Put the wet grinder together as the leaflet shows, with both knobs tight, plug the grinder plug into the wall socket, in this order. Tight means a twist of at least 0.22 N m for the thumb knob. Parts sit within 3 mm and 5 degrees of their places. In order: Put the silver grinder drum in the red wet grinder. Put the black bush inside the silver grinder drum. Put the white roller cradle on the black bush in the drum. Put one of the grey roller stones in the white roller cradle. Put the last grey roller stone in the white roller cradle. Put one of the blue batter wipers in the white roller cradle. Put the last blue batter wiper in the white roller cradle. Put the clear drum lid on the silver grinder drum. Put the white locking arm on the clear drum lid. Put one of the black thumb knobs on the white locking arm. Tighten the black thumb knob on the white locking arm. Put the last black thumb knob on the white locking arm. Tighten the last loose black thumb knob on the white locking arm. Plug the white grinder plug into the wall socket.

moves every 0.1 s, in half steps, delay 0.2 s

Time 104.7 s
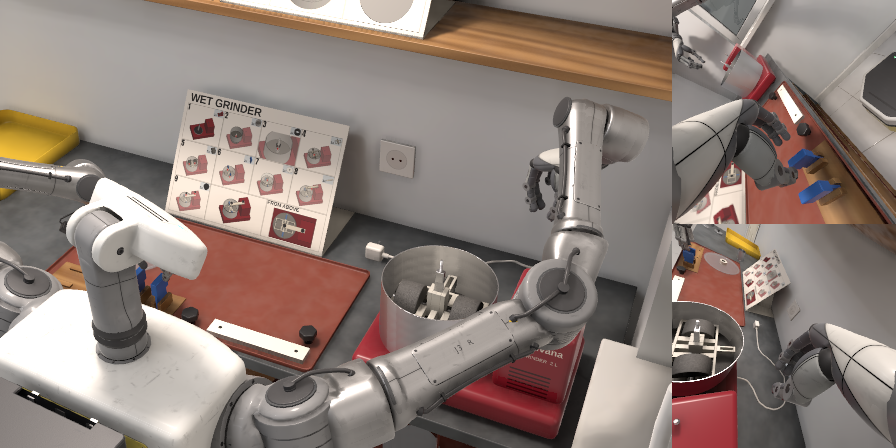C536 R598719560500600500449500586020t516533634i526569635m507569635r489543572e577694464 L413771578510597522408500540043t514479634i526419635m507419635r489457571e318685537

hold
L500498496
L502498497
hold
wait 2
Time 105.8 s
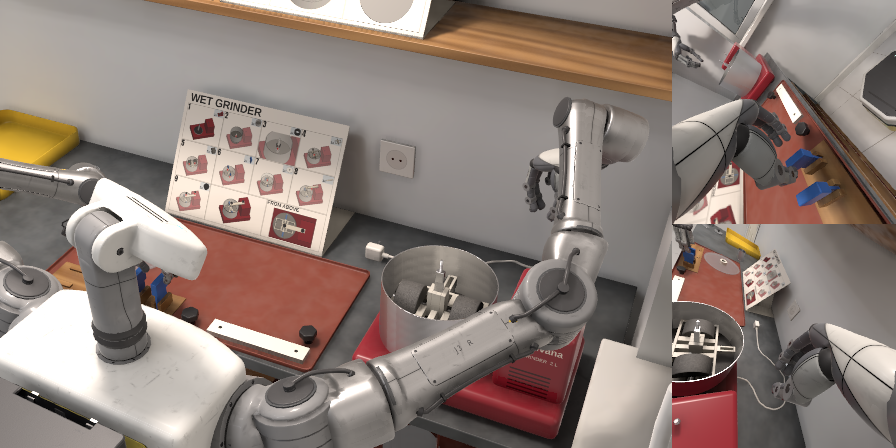C536 R598719560500600500449500586020t516533634i526569635m507569635r489543572e577694464 L413773578509597522408500539039t514477634i526422635m507422635r489457571e320685539

L498522499t500497500i500505500m500505500
L499512497t500497500i500505500m500505500
Lt500497500i500505500m500505500
Lt501497500i500505500m500505500
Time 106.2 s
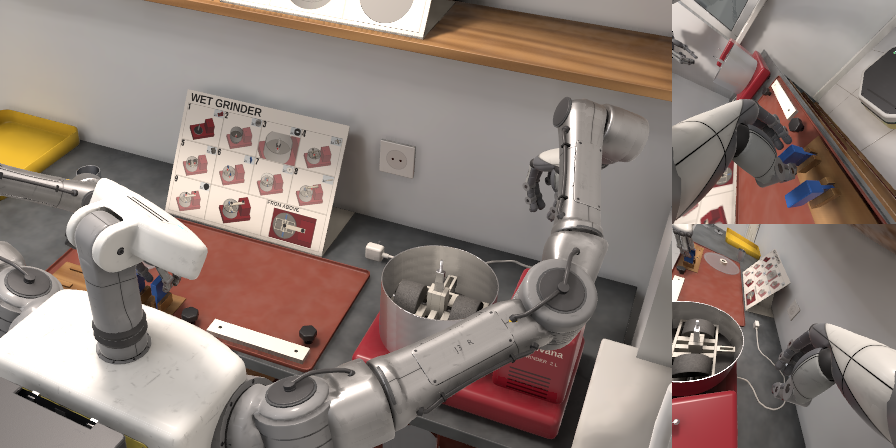C536 R598719560500600500449500586020t516533634i526569635m507569635r489543572e577694464 L413780578509597522408499540029t515473634i526428635m507428635r489457571e321687541

Lt501496500i500505500m500505500
Li500505500m500505500
Lt501496500i500505500m500505500
Lt501496500i500505500m500505500
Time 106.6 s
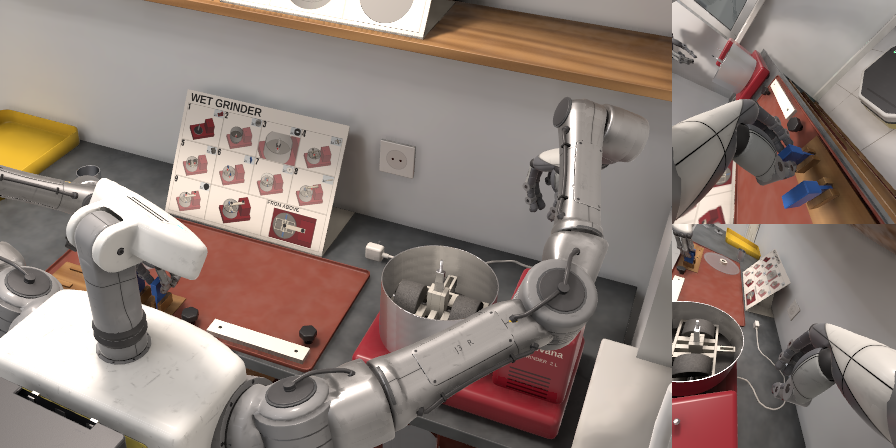C536 R598719560500600500449500586020t516533634i526569635m507569635r489543572e577694464 L413780578509597522408499539019t515470634i526434635m507434635r489457571e321687541

Li500505500m500505500
Lt500501500i500502500m500501500
Lt501492498i499503498m499503498r500500499
Lt502484495i498506497m499506496r500500497
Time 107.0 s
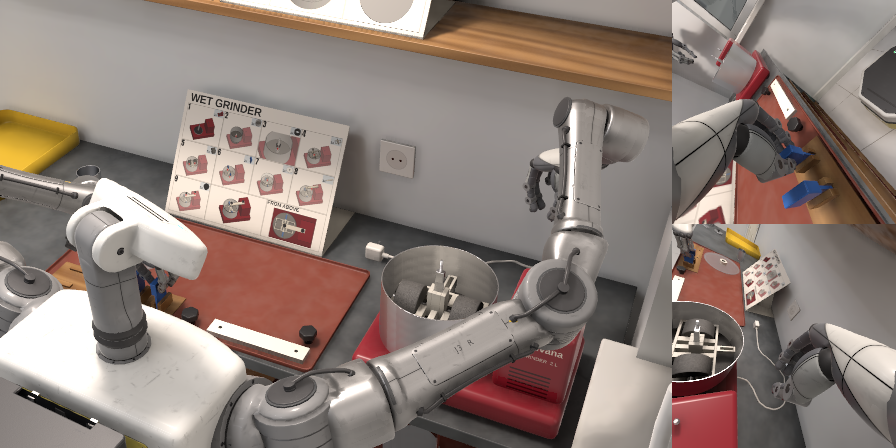C536 R598719560500600500449500586020t516533634i526569635m507569635r489543572e577694464 L413780578509597522408499539011t516467634i526439636m507439636r489457571e321687541

Lt502478493i498508496m499508495
Lt502481494i498509497r500500497
Lt502481494i498510496m500509496r500500497
Lt501482494r500500497
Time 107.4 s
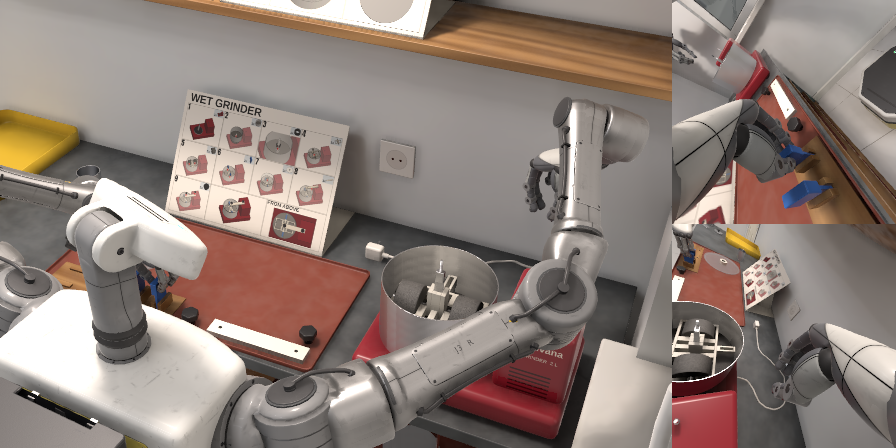C536 R598719560500600500449500586020t516533634i526569635m507569635r489543572e577694464 L413780578509597522408499539009t516465634i525440635m506440635r489456569e321687541

L499492497t501482494r500500497
L499486497t501481494r500499497
L499470497t501481494r500499497
L501454498t501481494i499509497r500499497
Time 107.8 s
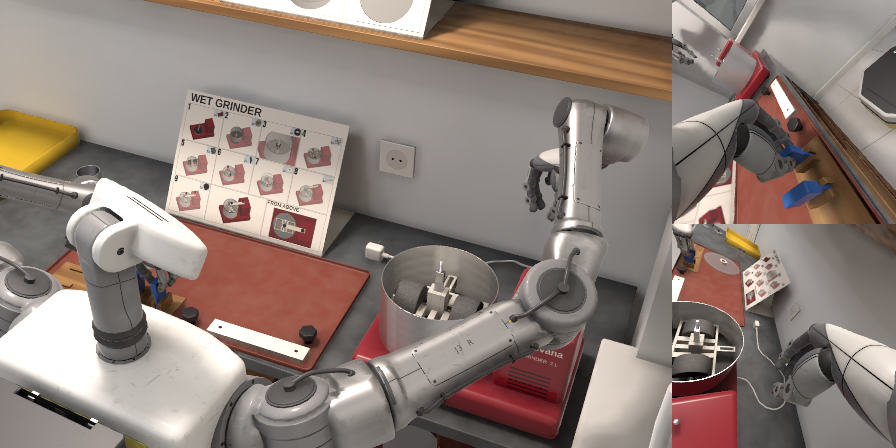C536 R598719560500600500449500586020t516533634i526569635m507569635r489543572e577694464 L413780578509597522408499539009t516465634i525440635m507440635r489456565e321687541

L509438497t501481494
L519428496t501481494r500499498
L541430496t501482494
L565436495t501482494r500498499e536486533
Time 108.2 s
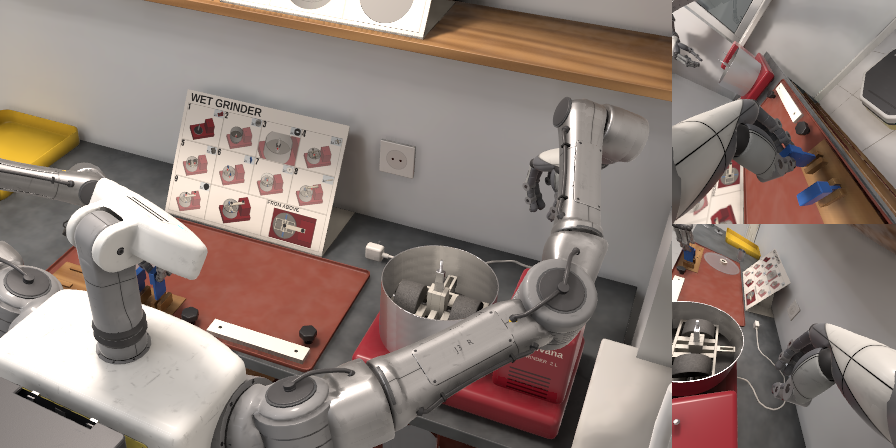C536 R598719560500600500449500586020t516533634i526569635m507569635r489543572e577694464 L414771578509597523408499540009t516465634i526440635m507440635r489455562e319685538

L593444493t501482494e556486550
L610450492t501481494e572488561
L620454492500502500500t501481494
L622454491t501481494
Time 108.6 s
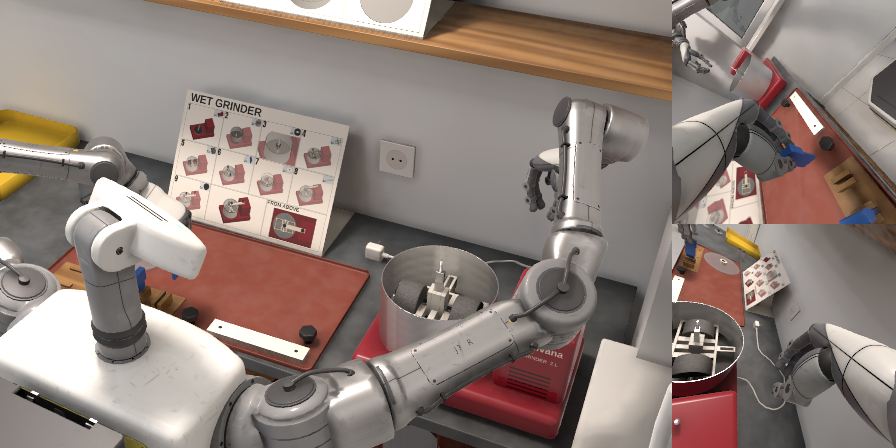C536 R598719560500600500449500586020t516533634i526569635m507569635r489543572e577694464 L427757577509597522408499540009t516465634i526440635m507440635r489453560e325681543

L621456490t501482494
L621456490t501482494e602486552
L621456490t501482494e609480545
L622458491t501481494e614482538
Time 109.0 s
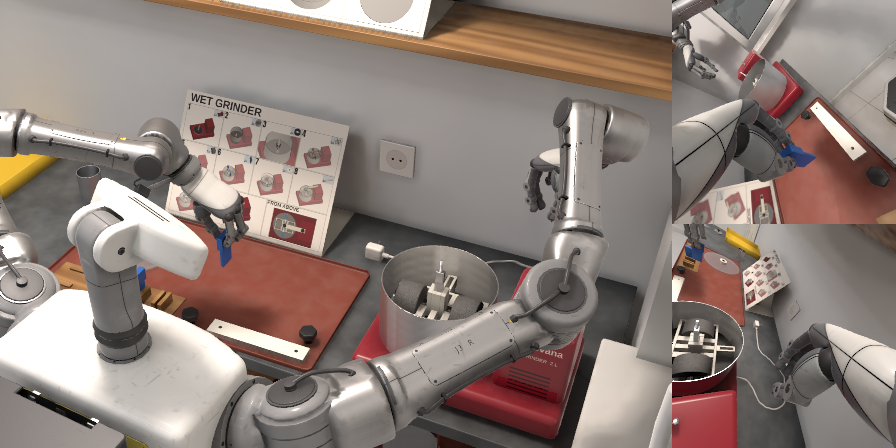C536 R598720560500600500449500586020t516533634i526569635m507569635r489543572e578694464 L453748576508597522408498540009t516465634i526440635m507440635r489453560e344679556

L622458491t501481494e615486532
L624458489t501481494e618488524
L622462488t501482494e621490516
L623466487t501482494e620494509
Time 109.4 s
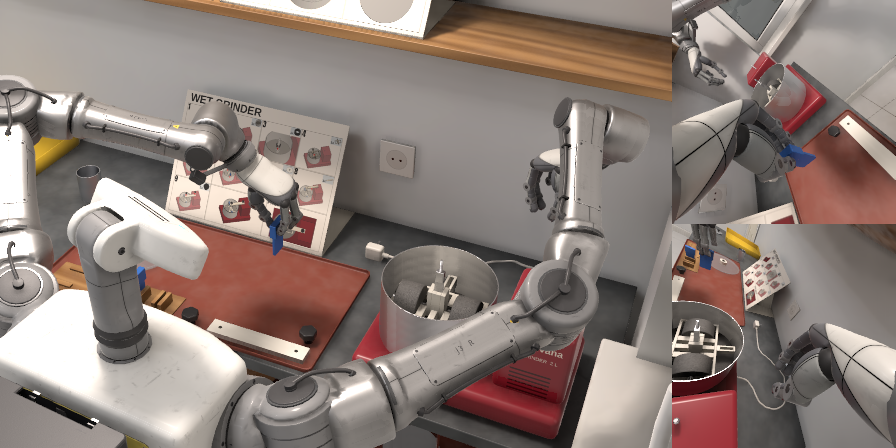C536 R598720560500600500449500586020t516533634i526569635m507569635r489543572e578694464 L479739575508597522409498540009t516465634i526440635m507440635r489453560e367675564

L624472485t501481494e623496501
L623478482t501481494e625504495
L624484478502502497500t501481494e627508487
L624490478t501481494e627514480
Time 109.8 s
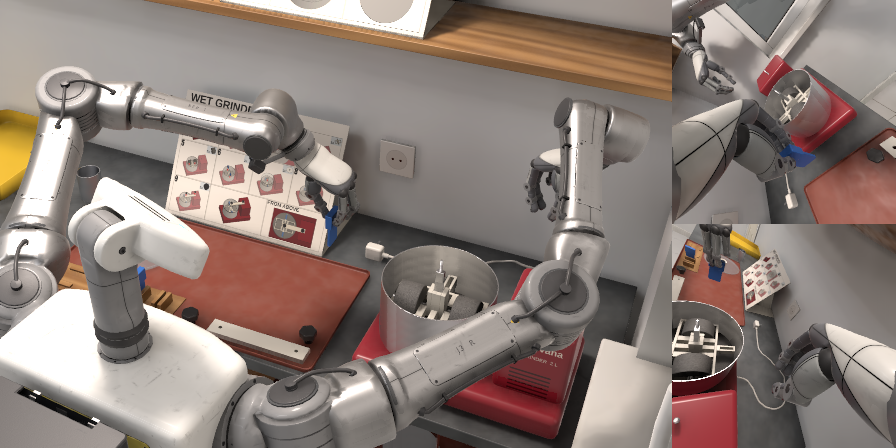C536 R599720560500600500449500586020t516533634i526569635m507569635r489543572e578694464 L506732572508597522409498540009t516465634i526440635m507440635r489453560e393672566

L623494475t501481494e628520471
L622498474t501481494e629526462
L614504474t501481494e624532456
L603512476t501481493e611538453
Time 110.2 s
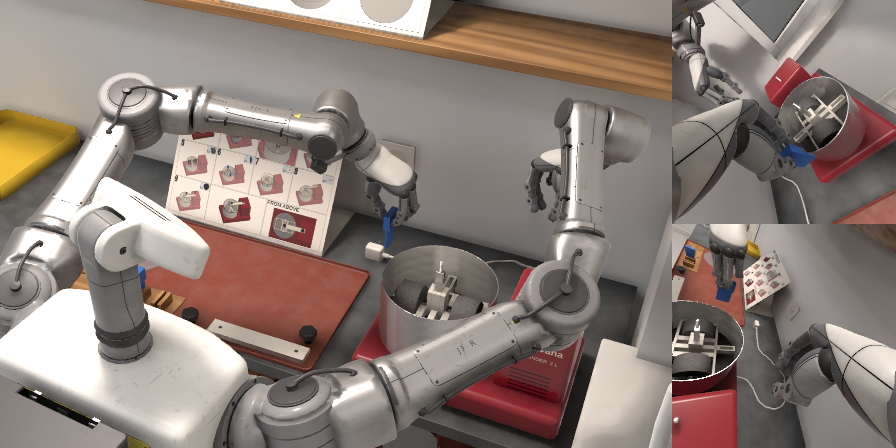C536 R599720560500600500449500586020t516533634i526569635m507569635r489543572e578694464 L533730567508597522409499541009t516465634i526440635m507440635r489453560e419673561

L577526483t501481493e587542461
L551538490t501481493e563544472
L527548496t501482494e538542486
L508556498t501482494e518540498
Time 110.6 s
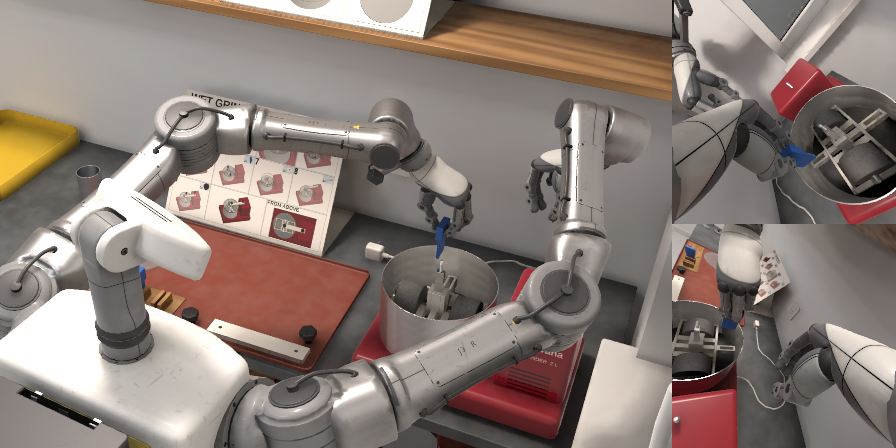C536 R599720560500600500449500586020t516533634i526569635m507569635r489543572e578694464 L556733562508597522409498541009t516465634i526440635m507440635r489453560e442679552

L497552501t501482494e512534503
L496542500t501482494
L497526498t501482494
L497514498t501482494
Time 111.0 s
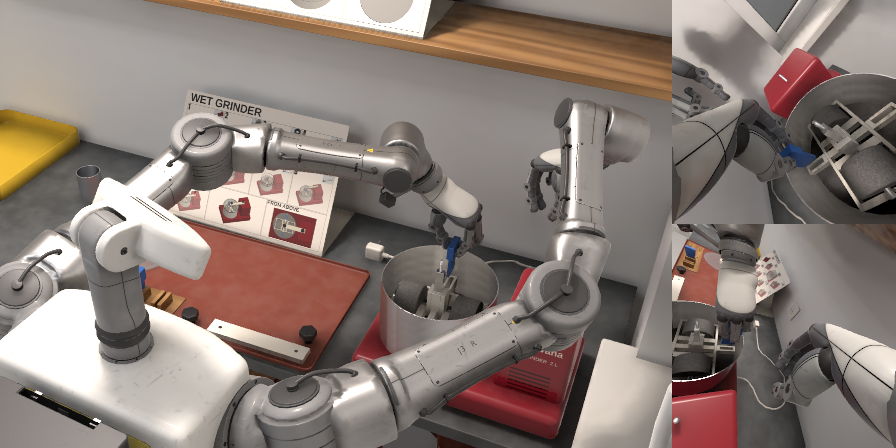C536 R598720560500600500449500586020t516533634i526569635m507569635r489543572e578693464 L560744562509597522409499541009t516465634i526440635m507440635r489453560e446686551

Lt501482494
L494500498t501482494
Lt501482494
Lt501482494
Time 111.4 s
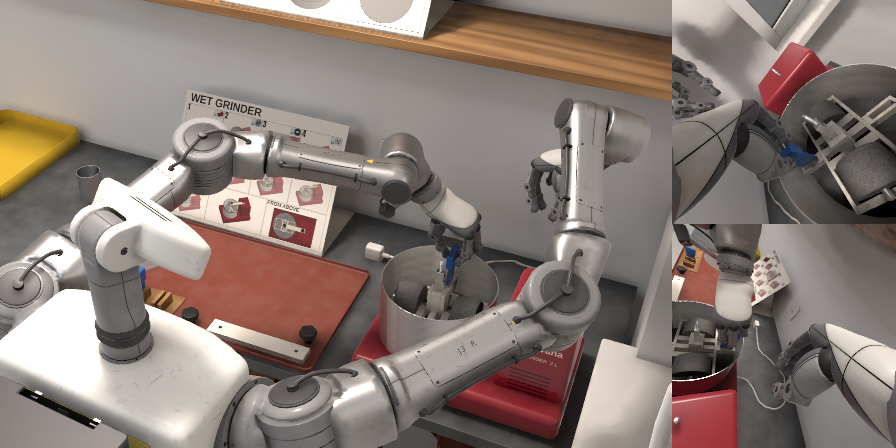C536 R599720560500600500449500586020t516533634i526569635m507569635r489543572e578693464 L560748562509597522409499541009t516465634i526440635m507440635r489453560e446688551

Lt501482494
Lt501482494
Lt501482494
Lt501482494
Lt501482494
Lt501482494
Lt501482494
L493498500t501482494
Lt501482494
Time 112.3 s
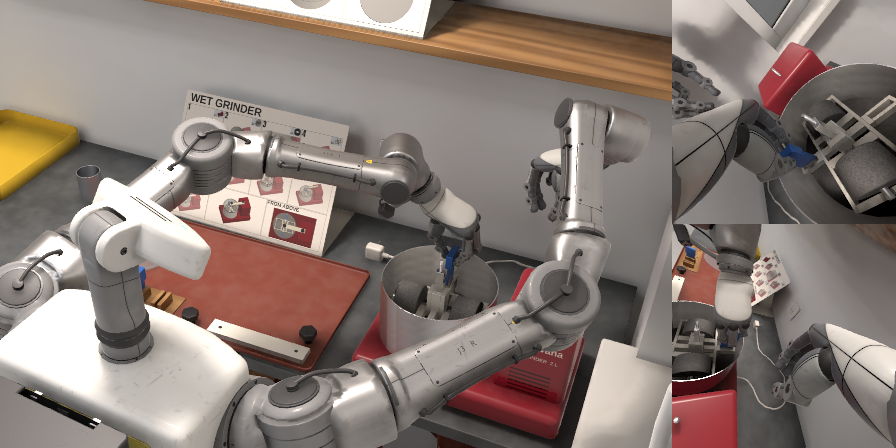C536 R599720560500600500449500586020t516533634i526569635m507569635r489543572e578693464 L560748562509597522409499541009t516465634i526440635m507440635r489453560e446688551

Lt501482494
Lt501482494
Lt501482494
L497498498t501482494
L500500500t501482494
L499504502499500502500t501482494
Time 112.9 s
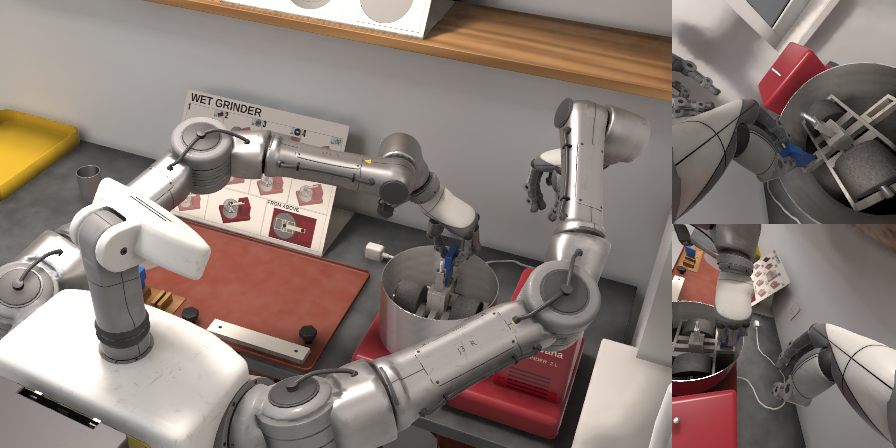C536 R599720560500600500449500586020t516533634i526569635m507569635r489543572e578693464 L559748562509597522409499541009t516465634i526440635m507440635r489453560e446688552

L499506502t501482494
L497508501t501482494
L496506500t501482494
L494506498t501482494
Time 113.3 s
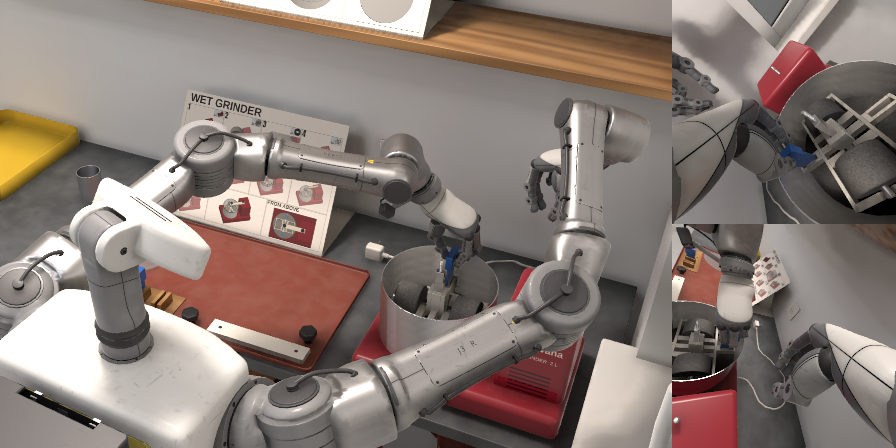C536 R599720560500600500449500586020t516533634i526569635m507569635r489543572e578693464 L560749563508597522409499541009t516465634i526440635m507440635r489453560e447689551

L494506498t501482494
L497506498t501482494
L497502498t501481494
Lt501482494
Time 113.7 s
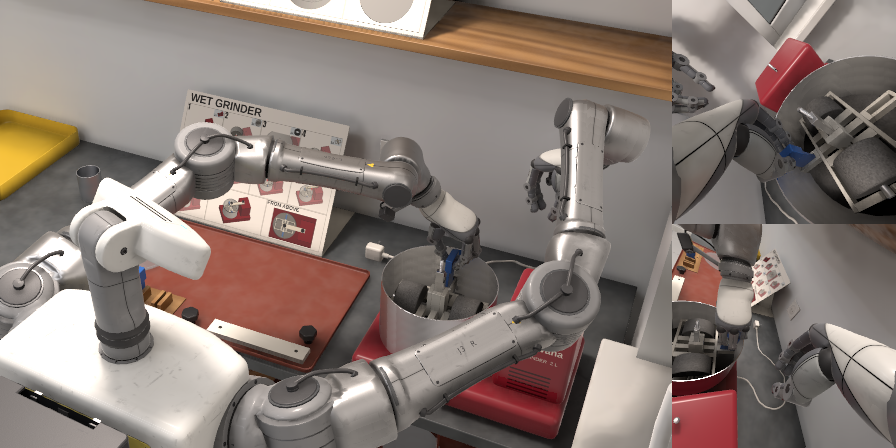C536 R599720560500600500449500586020t516533634i526569635m507569635r489543572e578693464 L560751563508597522409499541009t516465634i526440635m507440635r489453560e447690551

Lt501482494
Lt501481494
L497504498t501481494
L497520498t501481494
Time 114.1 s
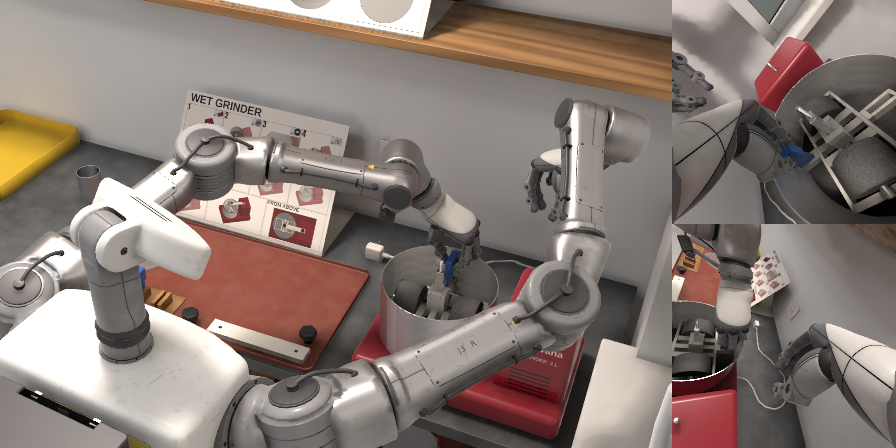C536 R599720560500600500449500586020t516533634i526569635m507569635r489543572e578693464 L560752563508597522409499541009t516465634i526440635m507440635r489453560e447691551

L497530498t501481494
L497532498t501481494
L497526498t501481494e510518495
L495520497t501481493
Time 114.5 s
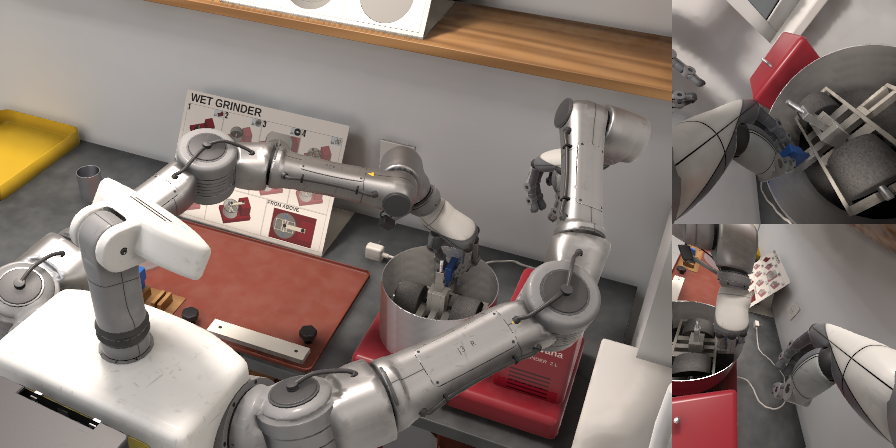C536 R599720560500600500449500586020t516533634i526569635m507569635r489543572e578693464 L560757563508597522409499541009t516465634i526440635m507440635r489453560e447693552

L497510498t501481493
L497504498t501481493
Lt501482494
Lt501482494
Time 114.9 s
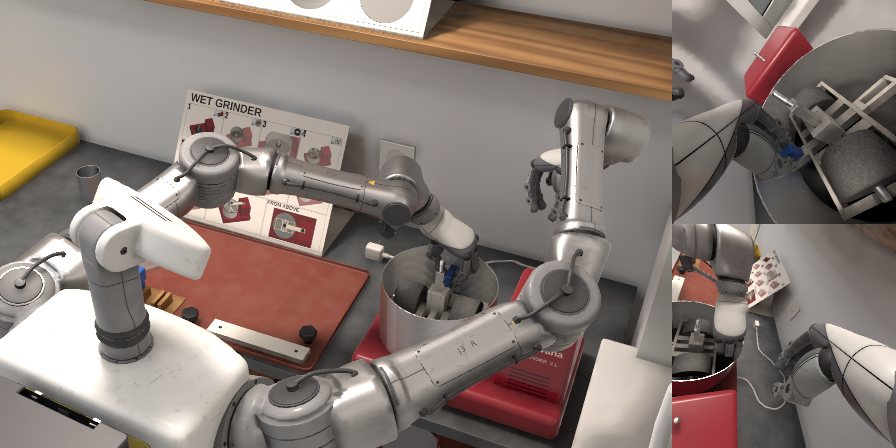C536 R599720560500600500449500586020t516533634i526569635m507569635r489543572e578693464 L560761563508597522409499541009t516465634i526440635m507440635r489453560e448695552

Lt501482494
Lt501490497i499505498m499505498
Lt500499500i500500501m500501500
Lt500501500i500499500m500499500
hold
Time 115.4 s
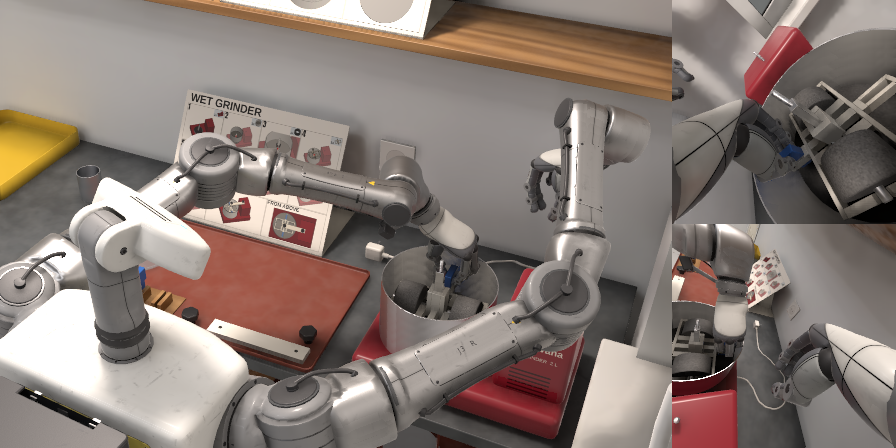C536 R599720560500600500449500586020t516533634i526569635m507569635r489543572e578693464 L560761563508597522409499541009t516465634i526440635m507440635r489453560e448695552

Lt500500499i500499499m500499499
Lt500501500i500498500m500499500
Lt499504500i500494500m500494500
Lt499509500i500489500m500488500r500502505
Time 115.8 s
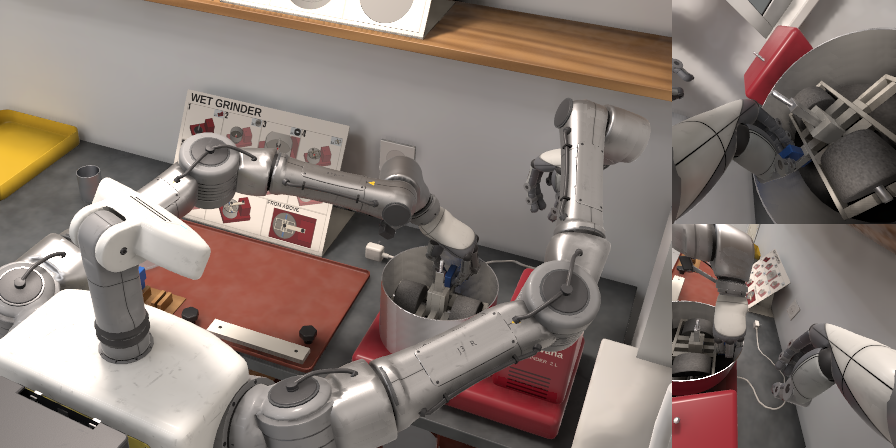C536 R599720560500600500449500586020t516533634i526569635m507569635r489543572e578693464 L560761563508597522409499541012t516467634i526438636m507438635r489453560e448695552

L495496497t498510500i500487500m500487500
Lt498511500i499487500m500487500r500501506
Lt499507500r500501506
Lt499503500m499495500r500501505
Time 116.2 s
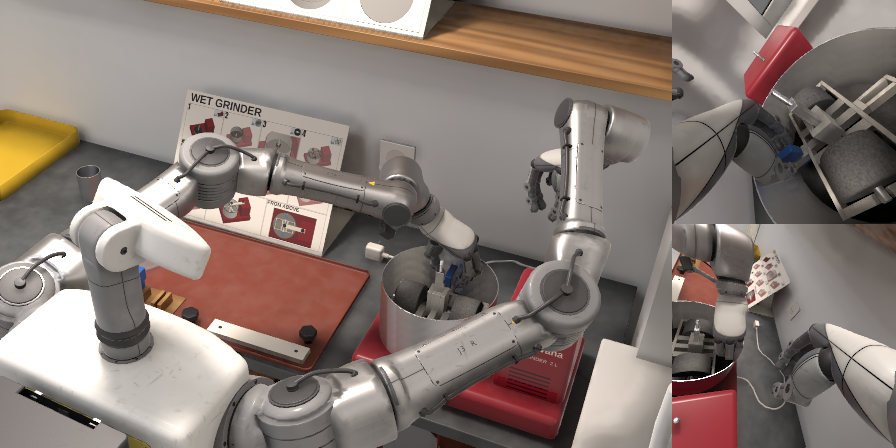C536 R599720560500600500449500586020t516533634i526569635m507569635r489543572e578693464 L560761563508597522409499541030t514475634i526428635m507428635r489455564e448695552

Lt500499500r500501504
hold
hold
Lr500501501
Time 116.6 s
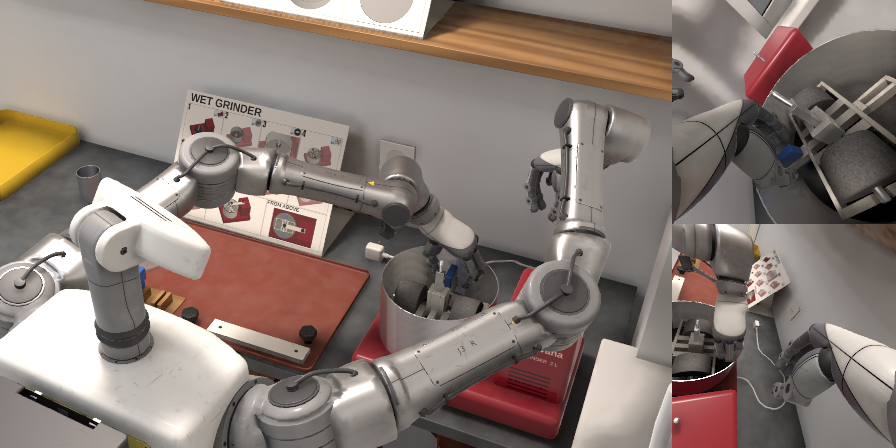C536 R599720560500600500449500586020t516533634i526569635m507569635r489543572e578693464 L560761563508597522409499541044t514479634i525420635m507419635r489456571e448695552

hold
L497496498
L497492498
L497488498
L494472498r500499500
L495448497
L492424497
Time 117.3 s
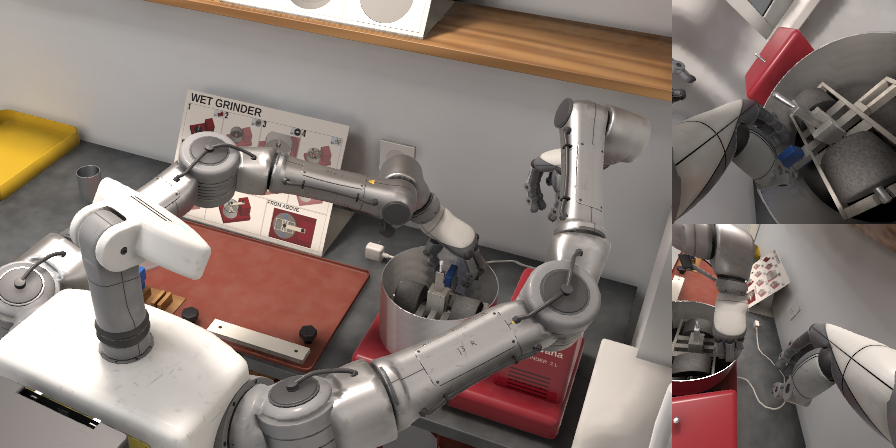C536 R599720560500600500449500586020t516533634i526569635m507569635r489543572e578693464 L560760563508597522409499541043t514479634i525420635m507419635r489457572e448695552

L487406499e500456493
L467406503499500502500e483450501
L443422506e458456518
L413450513496500502500e427466536
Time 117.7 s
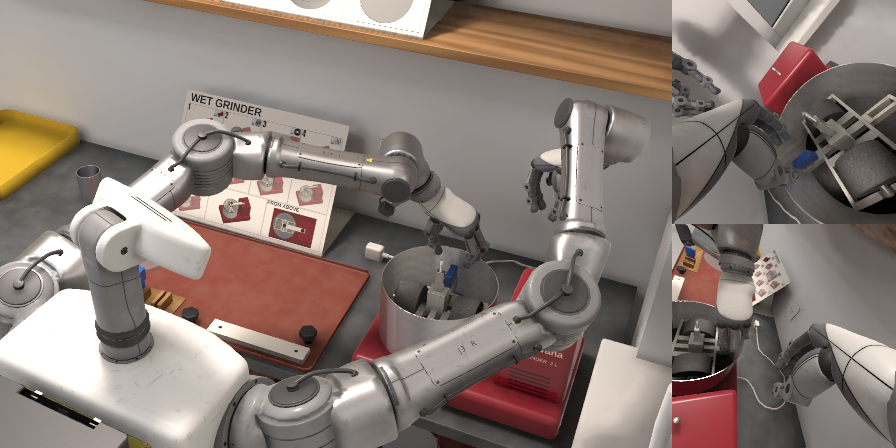C536 R599720560500600500449500586020t516533634i526569635m507569635r489543572e578693464 L559746563509597522409499541043t514479634i525420635m507419635r489456572e446687551

L387476517493500503500e403476547
L371494519493500503500e386486548
L364506519493500503500e382494543
L364512519493500503500e382500535
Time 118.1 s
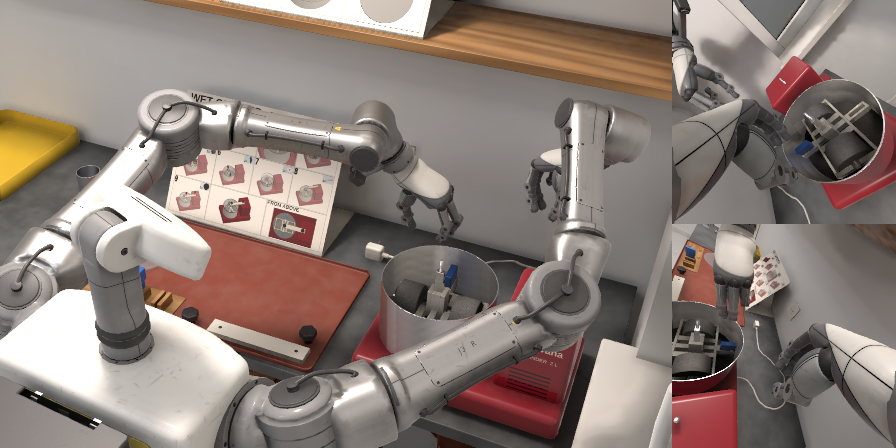C536 R599720560500600500449500586020t516533634i526569635m507569635r489543572e578693464 L543734565507598520409498541043t514479634i525420635m506419635r489456572e429677558

L365514517492500505500e383506527
L364516519492498505500e385510519
L364520519492498505500e387516513
L364524519492500505500e387518505
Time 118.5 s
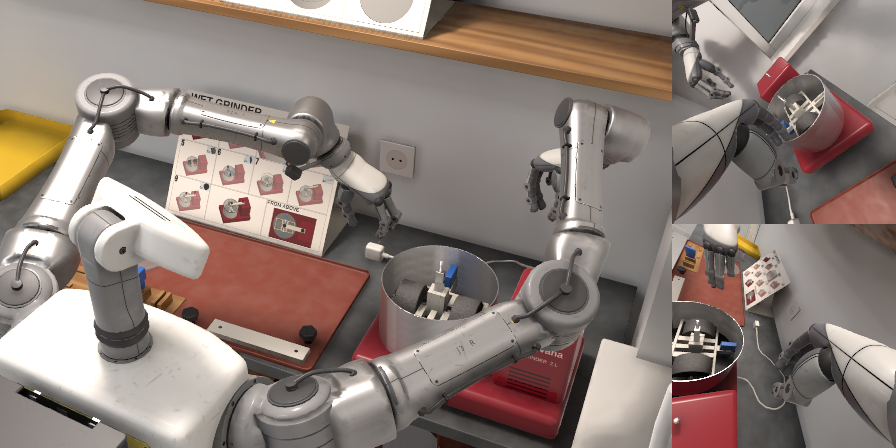C536 R599719560500600500449500586020t516533634i526569635m507569635r489543572e578693464 L515736569507598517409499541043t514479634i525420635m506419635r489456572e402675566

L365526520492500505500e390520498
L367530518492500505500e394522491
L367530518e394524484
L367530518493500503500e398522477
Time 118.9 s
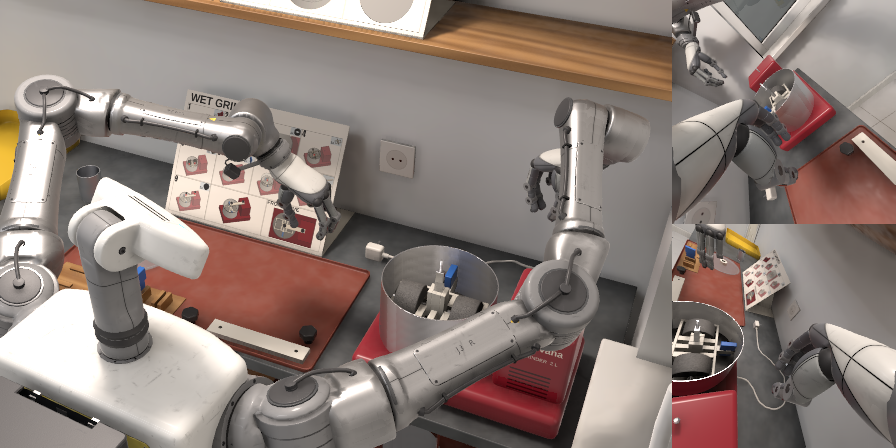C536 R598720560500600500449500586020t516533634i526569635m507569635r489543572e578694464 L487740573505599512409500541043t514479634i525420635m506419635r489456572e376677567

L365530520492500505500
L365530520492498505500
L367530518
L367530518495500504500e421510456
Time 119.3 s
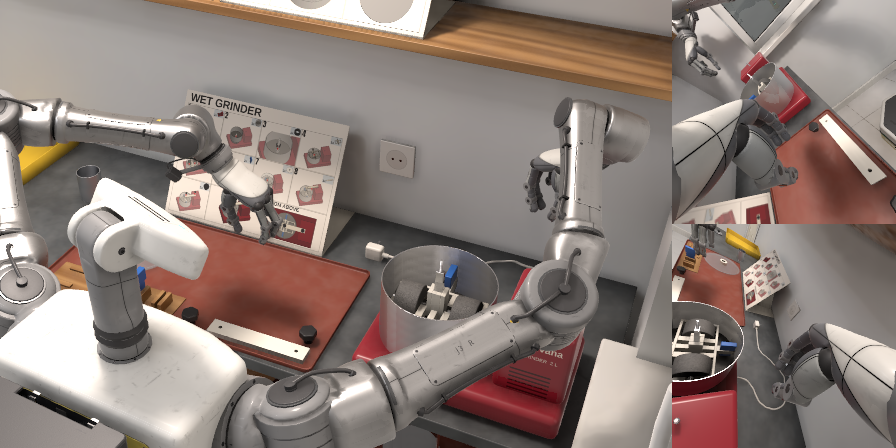C536 R598719560500600500449500586020t516533634i526569635m507569635r489543572e578694464 L459747577504600508409500541043t514479634i525420635m506419635r489456572e352681561

L368530517492500505500e431506455
L371530519492500505500e439510458
L372534517494500506500e445512460
L385540516495500504500e458508466
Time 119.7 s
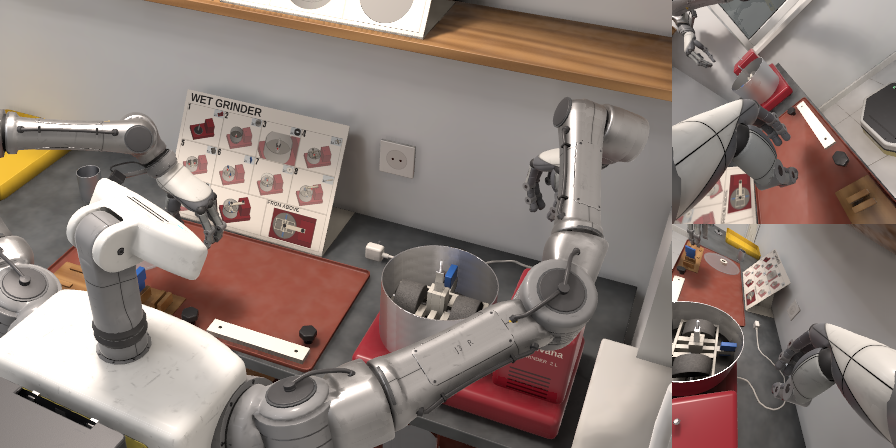C536 R598719560500600500449500586020t516533634i526569635m507569635r489543572e578694464 L431753581502600505408500540043t514479634i525420635m506419635r489456572e333683551

L403548513495500504500
L430548509
L456546505498498503500
L478536500
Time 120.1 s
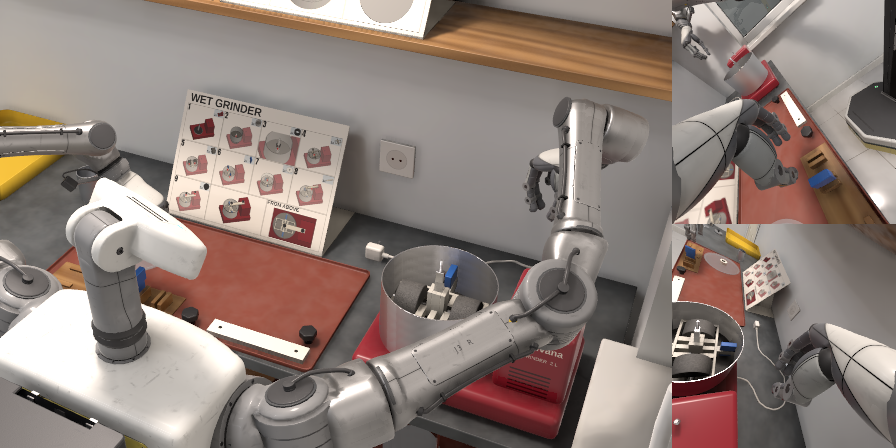C536 R598719560500600500449500586020t516533634i526569635m507569635r489543572e578694464 L407761585501600501408500540043t514479634i525420635m506419635r489456572e323685542

L491526499
L498514499
hold
hold
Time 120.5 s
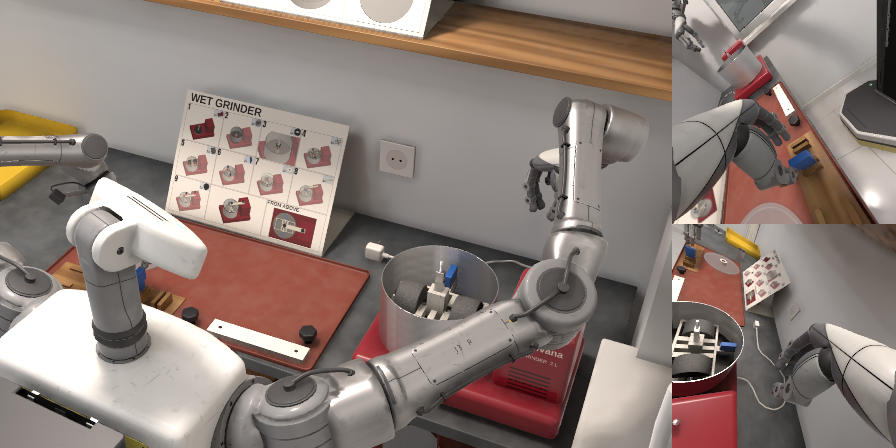C536 R598719560500600500449500586020t516533634i526569635m507569635r489543572e577694464 L401770586500600500408500539043t514479634i525420635m506419635r489456572e322687542

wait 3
L502498497
L505498496
hold
hold
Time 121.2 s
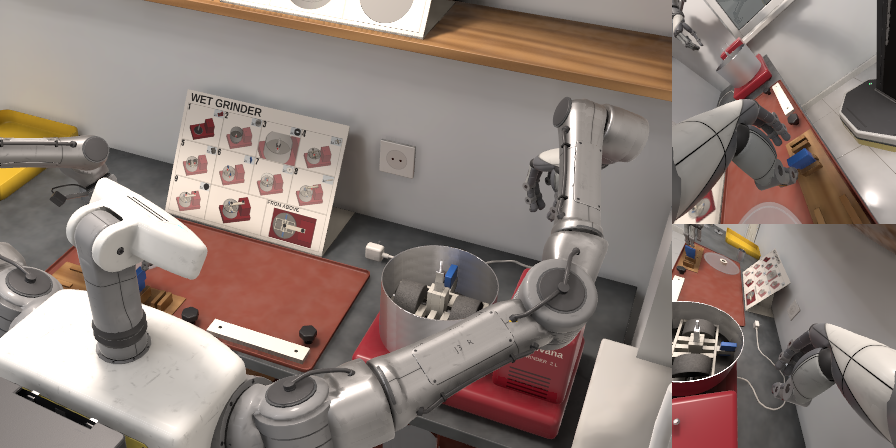C536 R598719560500600500449500586020t516533634i526569635m507569635r489543572e578694464 L401770586499600500408499539043t514479634i525420635m506419635r489456572e322687542

hold
L499510497t500497500i500503500m500503500
L502524497t501495500i500505500m500505500
L502530497i500505500
